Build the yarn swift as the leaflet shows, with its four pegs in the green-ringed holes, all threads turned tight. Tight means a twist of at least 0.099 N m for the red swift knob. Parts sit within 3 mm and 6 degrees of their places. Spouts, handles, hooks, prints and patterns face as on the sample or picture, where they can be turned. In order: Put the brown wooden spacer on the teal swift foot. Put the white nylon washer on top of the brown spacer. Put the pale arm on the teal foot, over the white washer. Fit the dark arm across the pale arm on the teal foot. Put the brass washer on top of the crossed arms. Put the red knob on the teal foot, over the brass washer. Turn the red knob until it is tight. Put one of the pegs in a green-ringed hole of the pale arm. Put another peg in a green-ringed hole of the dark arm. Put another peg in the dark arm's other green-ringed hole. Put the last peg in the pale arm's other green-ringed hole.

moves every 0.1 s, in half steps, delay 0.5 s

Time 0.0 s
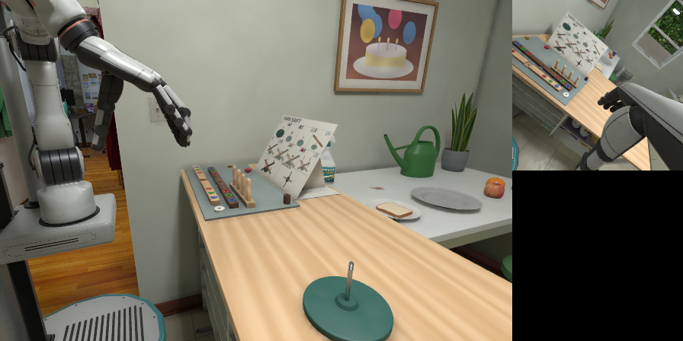C516 R442526390499600501591500542136t521485675i530648677m506649678r482650673l460647646e349468451

hold
B500497500
B501489500
R500500500 B501478500
B502467500
B502457500
B503449501
R501500497 B504443501
B504438500
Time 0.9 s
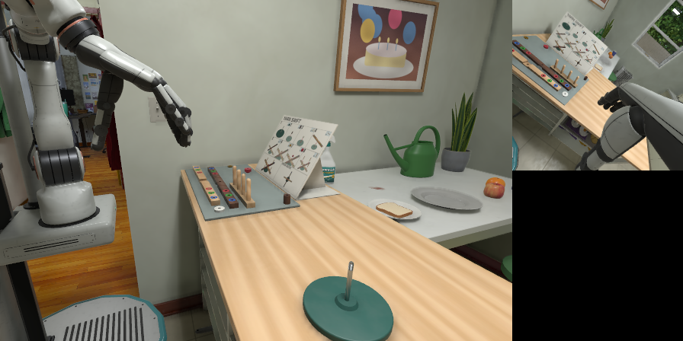C516 R443526387500600500591500542136t521485675i530648677m506649678r482650673l460647646e351468448

B504435500
B504434500
B504434501
B503438501
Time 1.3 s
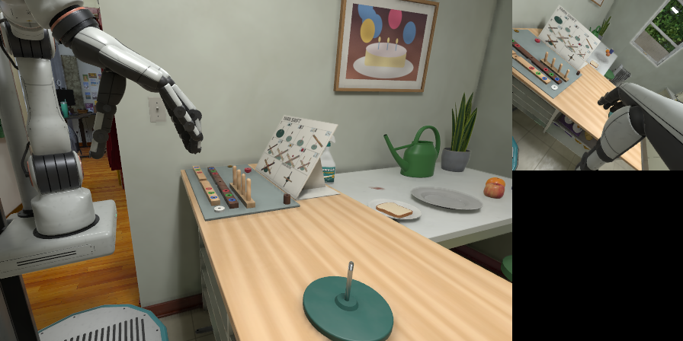C516 R454526368500600500590500543136t521485675i530648677m506649678r482650673l460647646e362468429

B503442500
B503449500
B502456500
B502465500
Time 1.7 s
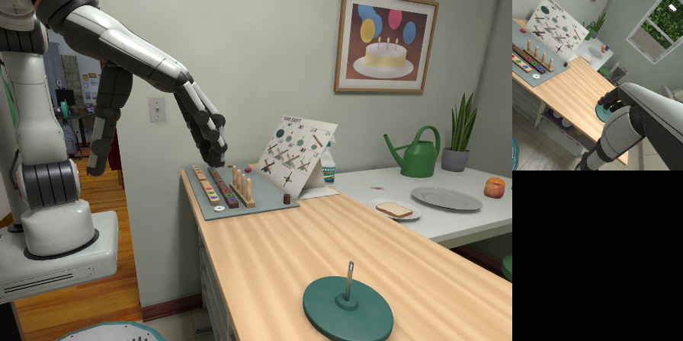C516 R468526343499600501590500543136t521485675i530648677m506649678r482650673l460647646e376468403

B502474500
B501485501
hold
hold
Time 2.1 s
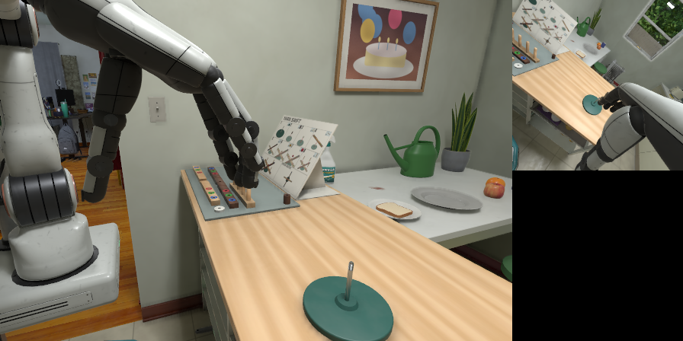C516 R479526322499600501590500543136t521485675i530648677m506649678r482650673l460647646e386468383

hold
hold
hold
hold
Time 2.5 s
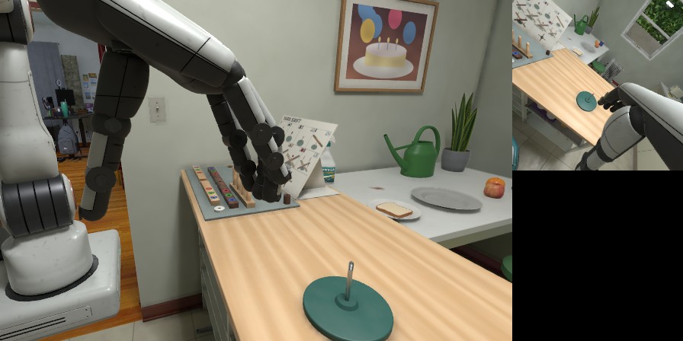C516 R483526316499600501590500543136t521484675i530648677m506649678r482650673l460647646e390468376

hold
hold
Ri498500500m500482499r500493501l500499500
Ri495500500m500444485r500461498l502479508
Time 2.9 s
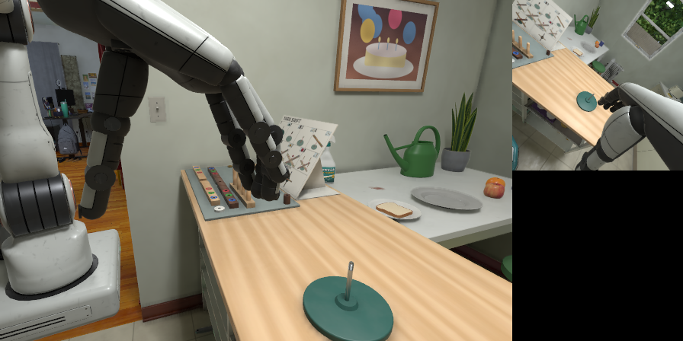C516 R482526316499600501590500543136t521484675i530648677m506649678r482650673l460647646e390468377

Ri493500499m502421452r502417467l507436502
Ri494500499m503437433r503419431l510413468
Rm503470446r502455430l507434435
Rl502474442
Rm500499493r501500486l500499470
Rm500500498r501498495l501501494
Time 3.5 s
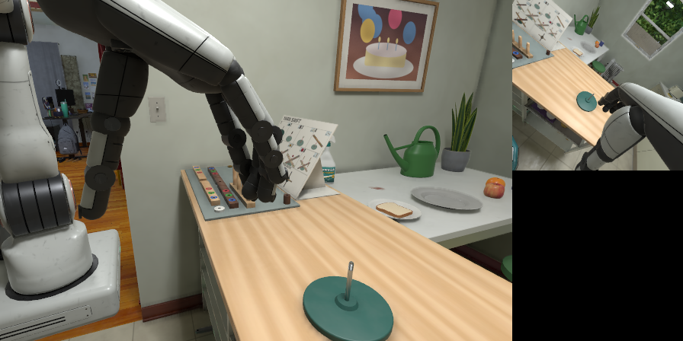C516 R482526316499600501590500543123t521485675i526648677m505609670r482623673l461634651e390468377

Rr500500497l501500497
Rr500500498l501500497
hold
Rr500500499l501501498
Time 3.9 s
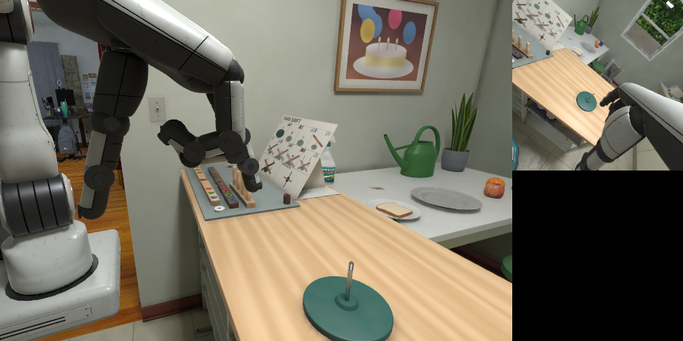C516 R482526316499600501590500543099t521484675i522648676m509562607r485558599l469554591e390468377

R500488500e500488500
R500470500e500472500
R499456503e500460500
R499452503e500458500
R500454500e500460500
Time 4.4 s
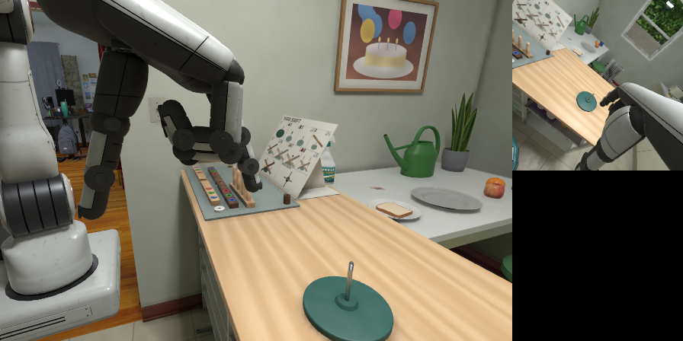C516 R482526316499600501590500543100t521484675i522648676m509562606r486557594l470555585e390468377

R500462500e500460500
R498480501e500470500
R499496503
hold
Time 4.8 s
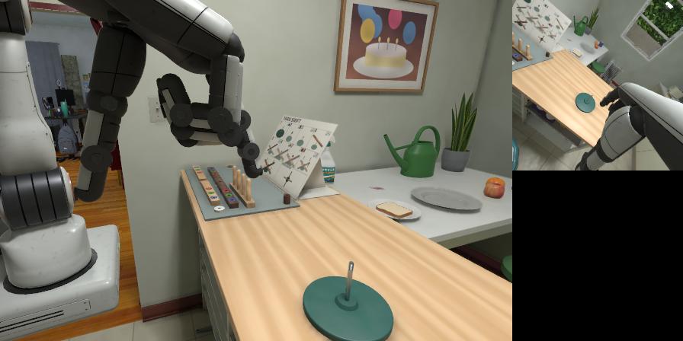C516 R482519316499600501590500543100t521484675i522648676m509562606r486557594l470555584e390460377

R501498502
hold
hold
hold
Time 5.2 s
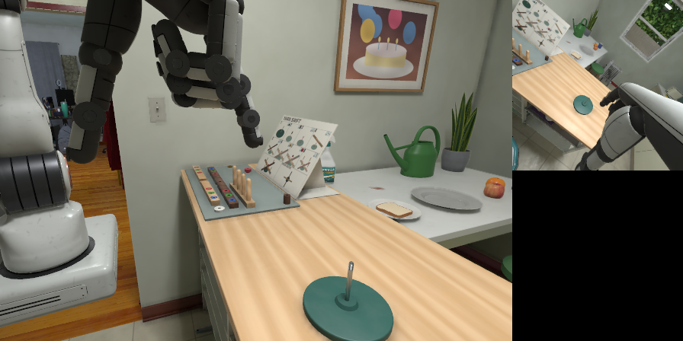C516 R482512316499600501590500543100t521484675i522648676m509562606r486557594l470555584e390454377

hold
hold
hold
hold
hold
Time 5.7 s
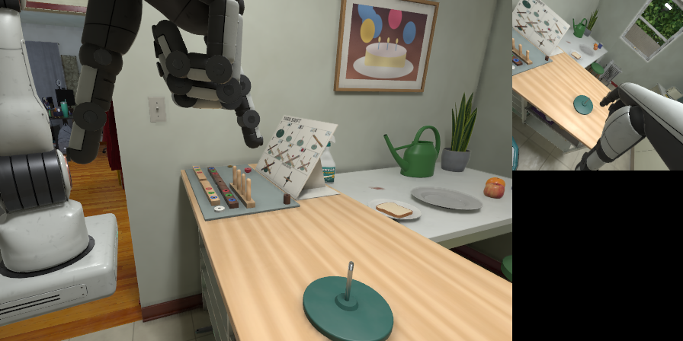C516 R483512316499600501590500543100t521484675i522648676m509562606r486557594l470555584e390454376

R506486525500502500500t500503501i500490502
R515474552500504500500t500508501i500484502
R523476581500508500500t500511501i500482501
R530490600500510500500t500511500i500487500
R533498609499510498500t500512500i500487500
R534498611499510498500t500513500i500486500
R535500609501510497500t500513500i500487498
R535504609501510497500t500512500i500487489
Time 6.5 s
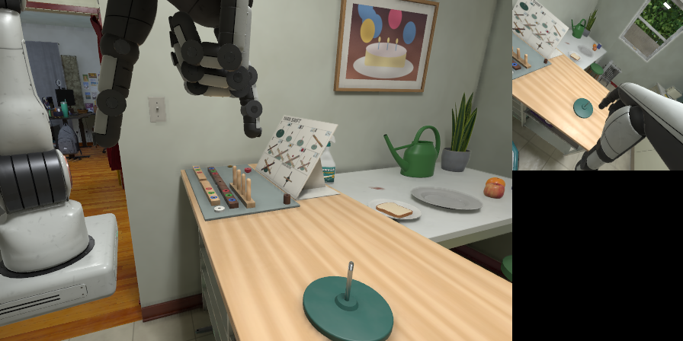C516 R486509326499600501592501540084t522492677i522632678m509562606r486557594l470555584e386454381

R532512607501508497500t500512500i501487481
R531518604501508497500t500510498i502489482
R533530603501508497500t500510492i502491490
R533538603501508497500t501511484i501497497
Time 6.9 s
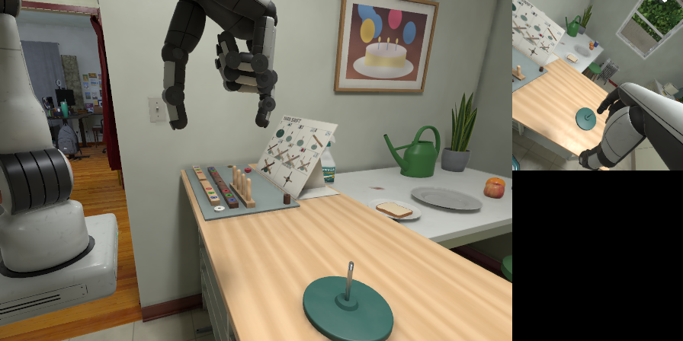C516 R493509349499600500595501533060t522508677i522615677m509562606r486557594l470555584e377455386

R532544599501506497500t501510481i500497500
R531548597503506497500t501510486i500498500
R530552593503508497500t499503500i500496499
R529556592501508497500t500507502i502490496m500500497r500500497l500501498
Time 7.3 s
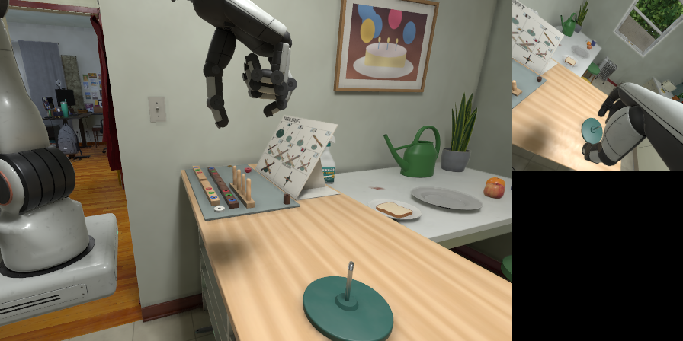C516 R501513372498600500596502526038t522522674i524599657m509562606r486557594l470555584e372456384

R529560592501510497500t501500498i500500499m500501500r500499500l500500501
R528562590501514497500t501501495i499503501m500500501r500500501l500500501
R528564590501514497500
R528566588501512497500t500502498i500500501
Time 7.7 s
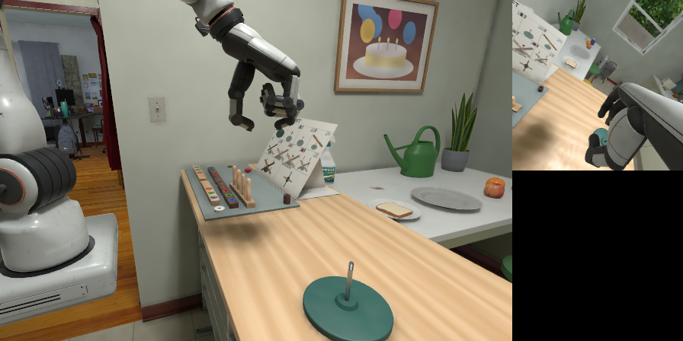C516 R508523393498600500598502521024t523534657i524596657m509562606r486557594l470555584e374455380

R528568588501512497500t500502500i500501500
R528570588501512497500i500501500
R527570586501512497500i500501500
R526572582501512497500
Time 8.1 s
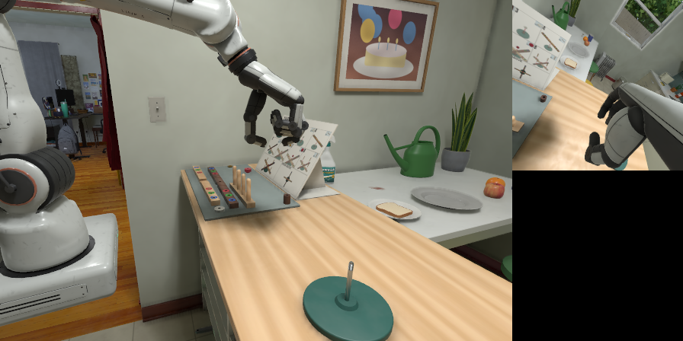C516 R514536413499600499599501512022t524535655i524596656m509562606r486557594l470556585e384454379

R527572580501512497500
R527572580501510497500
R525572580501510497500
R524570576501510497500
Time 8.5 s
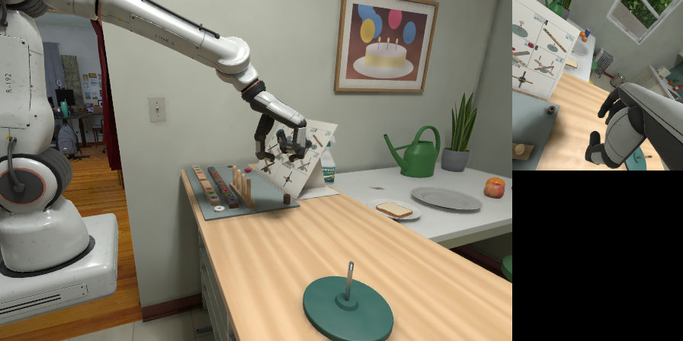C516 R521551432499600499600501502021t524537655i524596656m509562606r486557594l470556585e399455385

R519556557501508497500
R512536536
R506516517502502499500
R501504504
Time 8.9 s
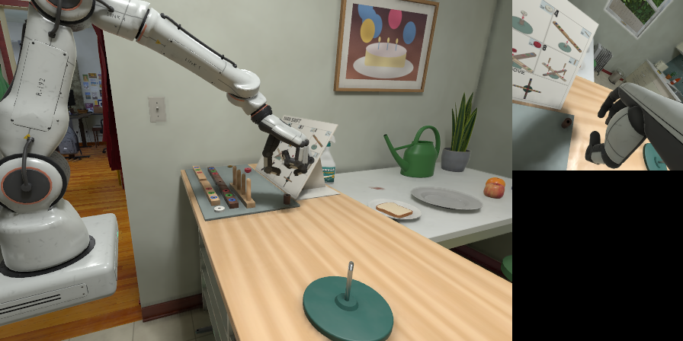C516 R527567450499600499600501494021t524537655i524596657m509562606r486557594l470556585e414460396

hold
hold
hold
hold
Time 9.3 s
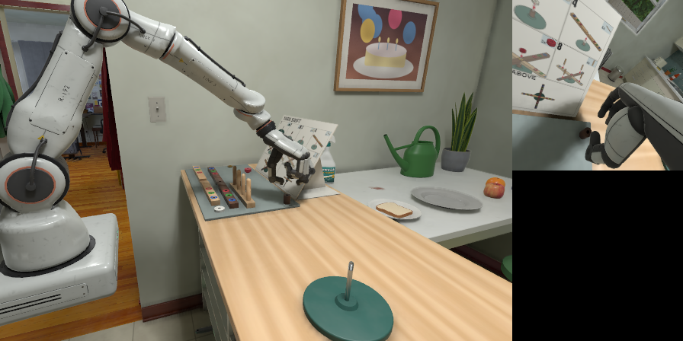C516 R530576459499600499600500490021t524537655i524596657m509562606r486557594l470556585e421465404

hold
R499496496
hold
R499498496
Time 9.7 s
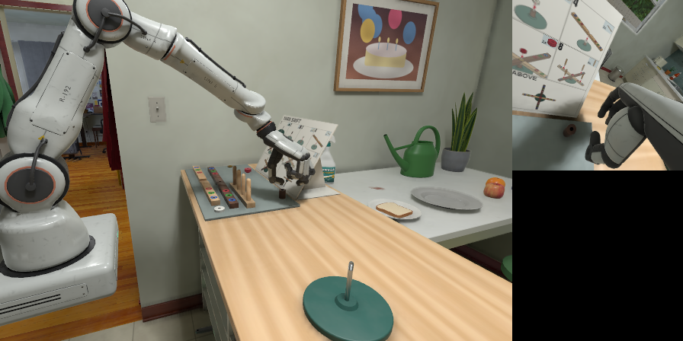C516 R530576459500600500600500490021t524537655i524596657m509562606r486557594l470556585e421465404

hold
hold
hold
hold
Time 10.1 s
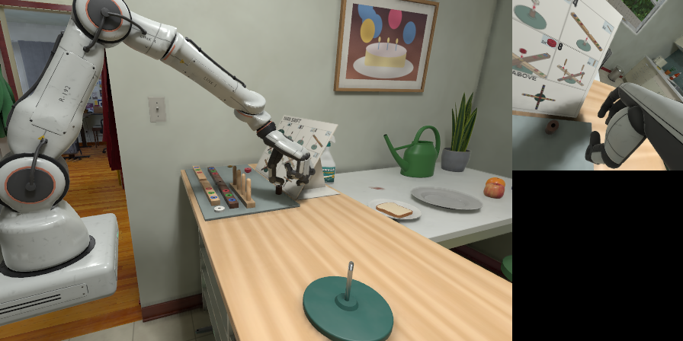C516 R530576459500600500600500490021t524537655i524596657m509562606r486557594l470556585e421464403

hold
R496486506500506500500
R494476513500514500500
R491478518500524500500
R489488523500532500500
R488496527500536500500
R488500532500536500500
R487504536500536500500
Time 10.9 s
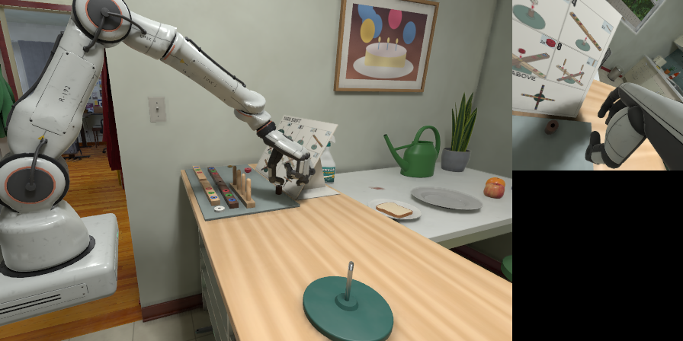C516 R529574460500600500599500487021t524537655i524596657m509562606r486557594l470556585e421464404

R486506539500536500500
R486508532498536501500
R488508525499536503500
R491508522501536502500
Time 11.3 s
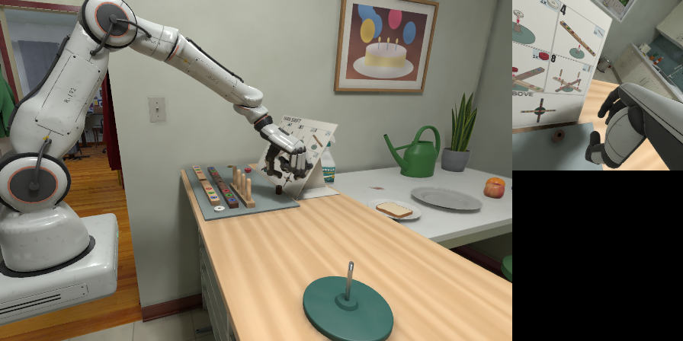C516 R527572465500600500593500463021t524537655i524596657m509562606r486557594l470556585e423468411

R491508524500536500500
R491508524500534500500
R491508522501530502500
R493506515501522502500
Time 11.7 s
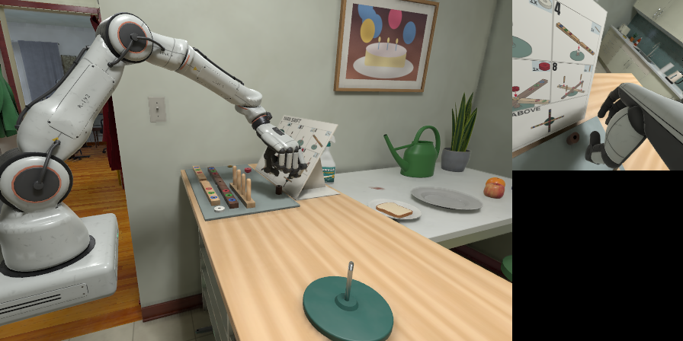C516 R525573473500600500579500439021t524537655i524596657m509562606r486557594l470556585e427475421

R494504508501514502500
hold
R499500498
hold
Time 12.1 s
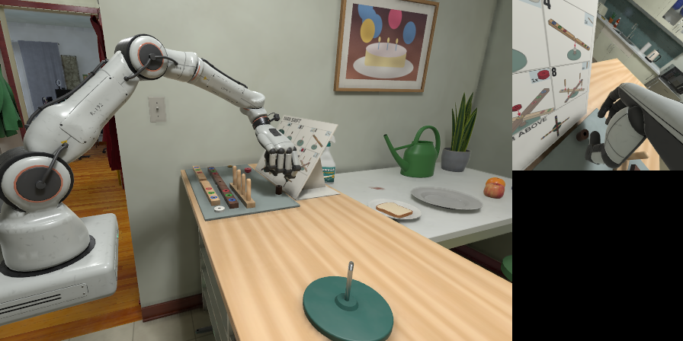C516 R523575479500600500560500420021t524537655i524596657m509562606r486557594l470556585e432484429

R499498498
hold
hold
hold
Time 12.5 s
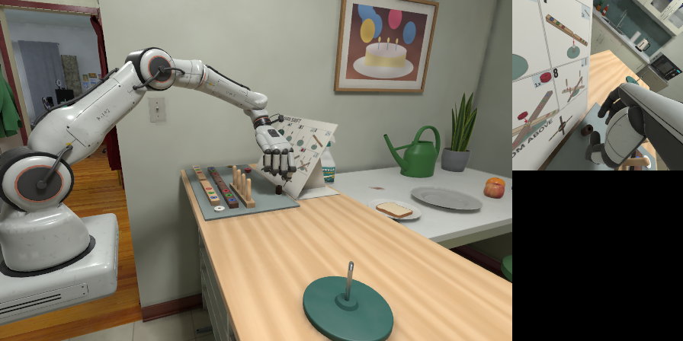C516 R522576481499600500553500415021t524537655i524596657m509562606r486557594l470556585e434487431

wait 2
R501516496
R502534495
R502544495
R501540497499500498500
R499534496
R499522498
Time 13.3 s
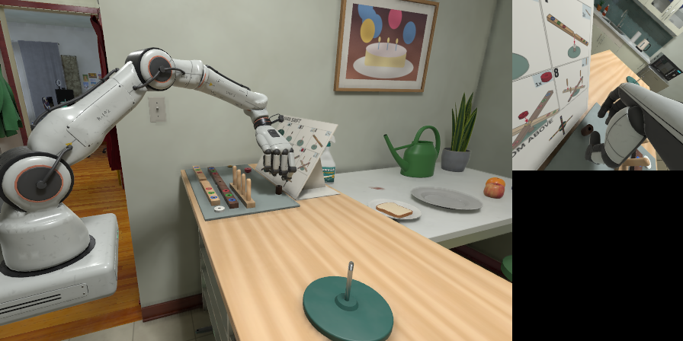C516 R522578481499600500553500415021t524537655i524596657m509562606r486557594l470556585e434487431

R499508498
hold
hold
hold
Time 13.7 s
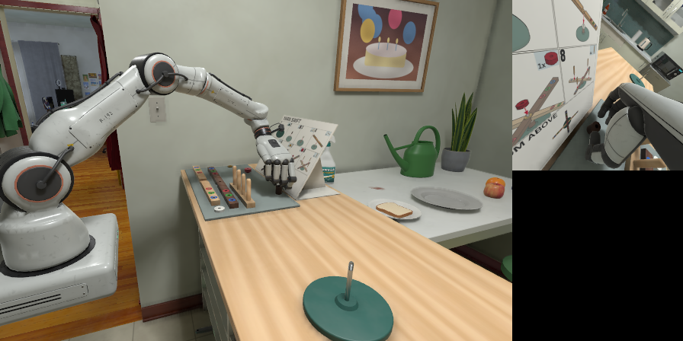C516 R523587480500600499553500415021t524537655i524596657m509562606r486557594l470556585e435490433

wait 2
Rt500505500i500495500
hold
Rt501504500i501495500
Rt501502500i501495500
Ri501495500
Rt500502500i500495500
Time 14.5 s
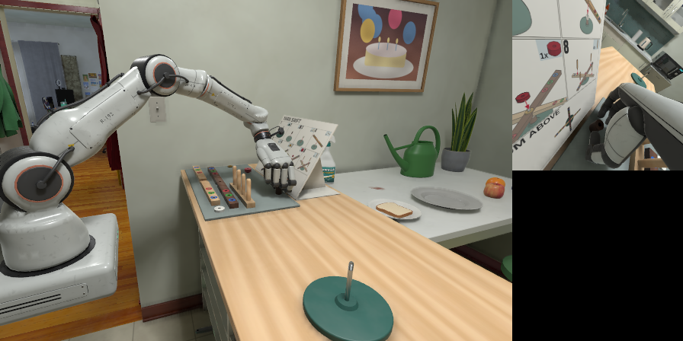C516 R523588480500600500553500415020t524537655i524596657m509562606r486557594l470556585e436491433

Rt500503500i500495500
Rt500503500i500495500
Rt500504500i501495500
Rt500501499i500498499m500500499r500500499l501500499
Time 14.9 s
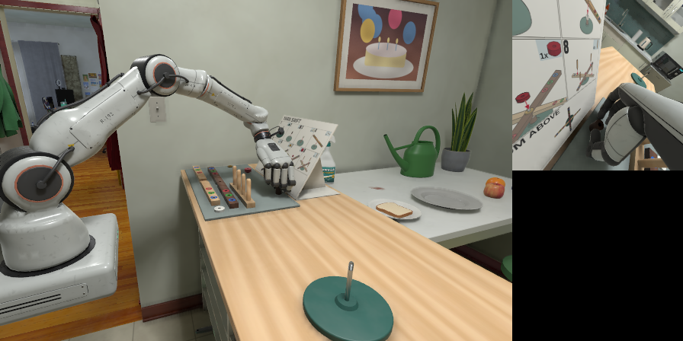C516 R523588480500600500553500415012t524543655i525590657m509561606r486557594l470556585e436491433

Rt501503498i501496497m500500496r500500497l501500497
Rt501506497i501494496m500499495r500500496l501500496
R498488494m500500495r500500496
R499466490t500507498i501493498m500500495r500500496l501501496
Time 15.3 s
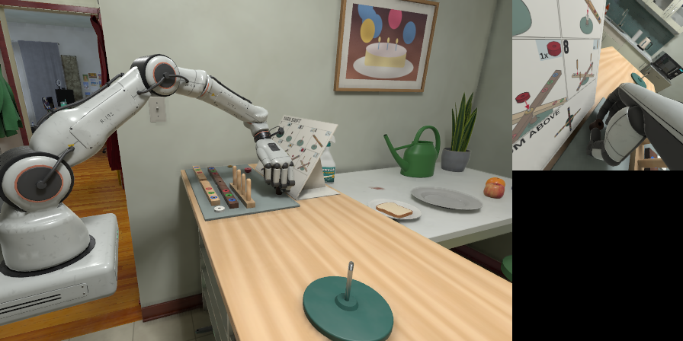C516 R523588480500600500553500415008t524545655i525585657m509561606r486557594l470556585e436491433

R504450467m500500495r500500496
R511450433500498500500m500500496r500501496l501501497
R514456404500496500500m500500496r500501496l500501497
R515460396500496500500t501507497m500500496r500501496l500501497
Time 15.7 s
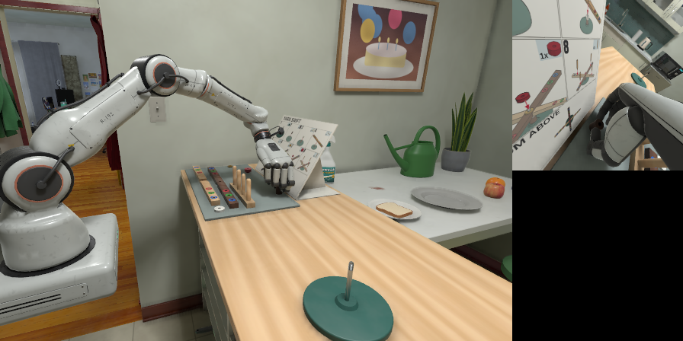C516 R523588480500600499553500415006t525545654i526584656m509561601r486557591l470556582e435490433

R515462394500496500500m500500496r500501496l500501497
R515464394500496500500m500501497r500501496l500501497
R516466391498496501500
R515468389498496501500m500502498r499502498l500501498
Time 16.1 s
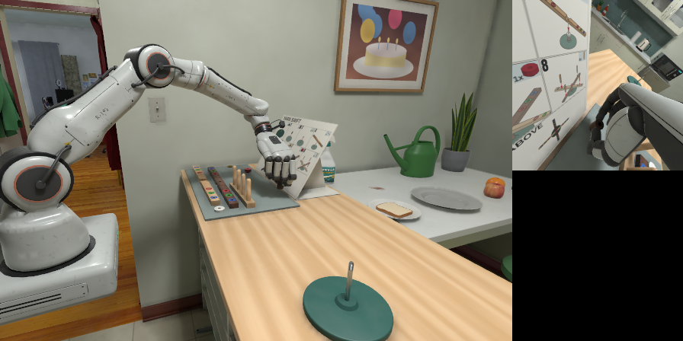C516 R524579470500600500554500416006t524545655i526584657m509561595r486557586l470557578e432480424

R516472391
R515474389497498499500
R515478389497496499500r500502499
R516480391
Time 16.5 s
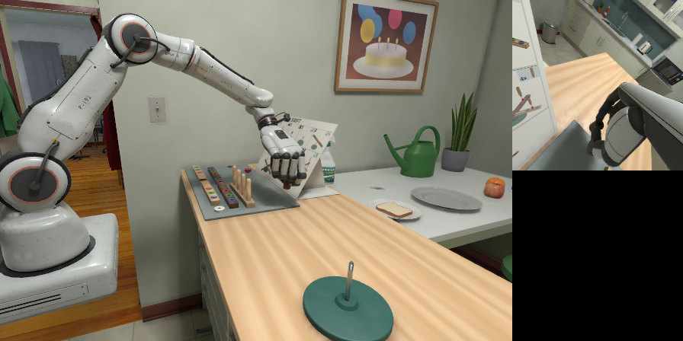C516 R527571448500600501557501418006t524546654i526584657m509562591r486558581l469558574e427470410

R517482389497498499500
R516486391497496499500
R513488390499496498500
R513488390499496498500
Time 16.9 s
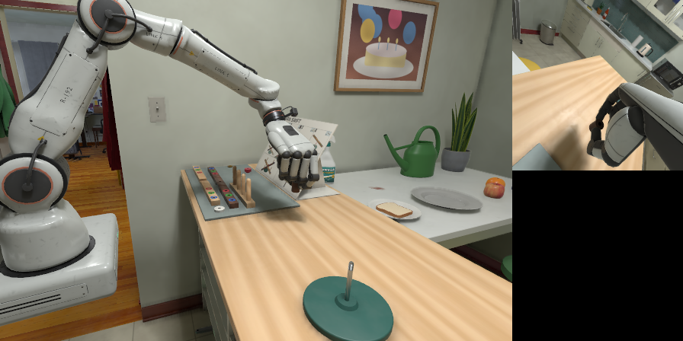C516 R531566424500600501559501419007t524546654i526584657m509564589r486560580l469559573e422464398

R515488389497496499500
R514492387497496499500
R515492389497496499500
R515494389499496498500
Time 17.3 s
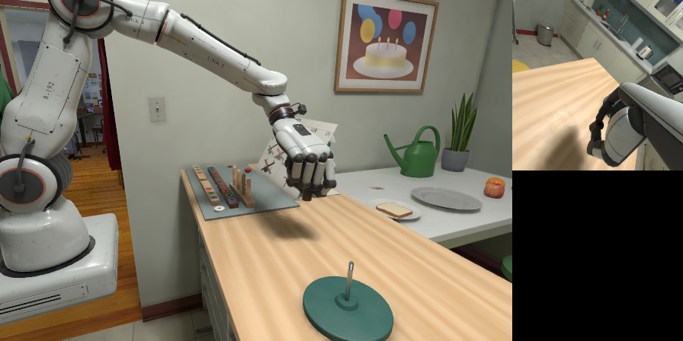C516 R534563400499600501562501421007t524546654i526584657m509564589r486561579l469559572e418461390

R514496392499496498500
R514496392497496499500
R513496407
R509498434497498499500
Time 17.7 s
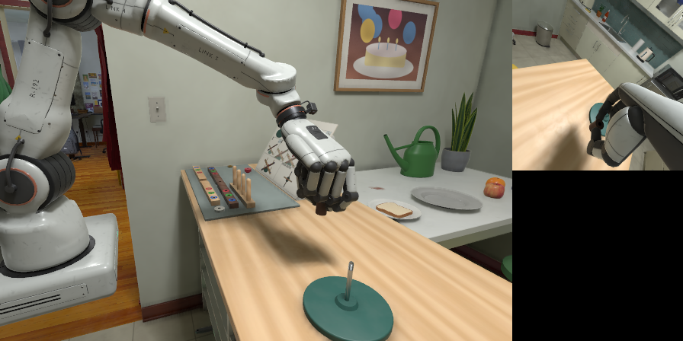C516 R538561375499600501564501423007t524546654i526584657m509564589r486561579l469559572e417459383

R504498463
R502498487
R499498498
hold
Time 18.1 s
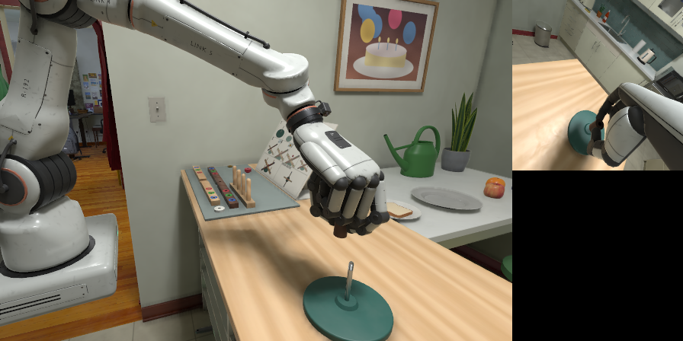C516 R541560352499600501567501426007t524546654i526584657m509564589r486561579l469559572e418460377

hold
hold
hold
R499498503
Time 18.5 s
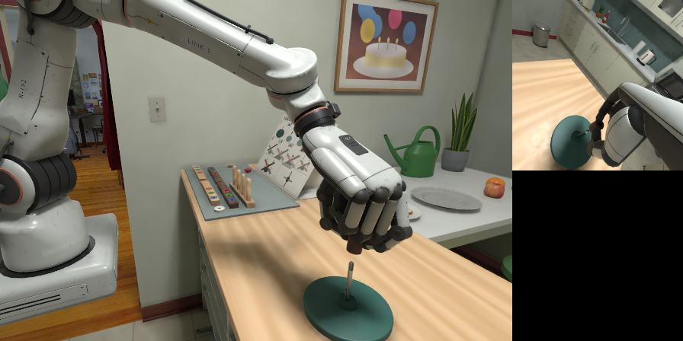C516 R542560345500600501567501426007t524546654i526584657m509564589r486561579l469559572e419460376

hold
hold
hold
hold
Rt502506498i501493496
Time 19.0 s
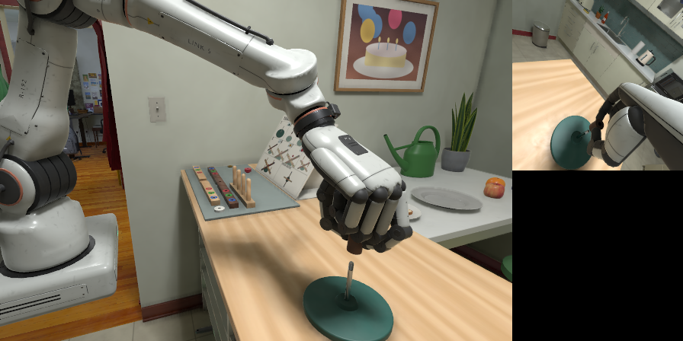C516 R542560345500600500567500426007t524546654i526584657m509564589r486561579l469559572e419460376

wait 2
R496512499
R496526499
R496528499
R496520501499500498500
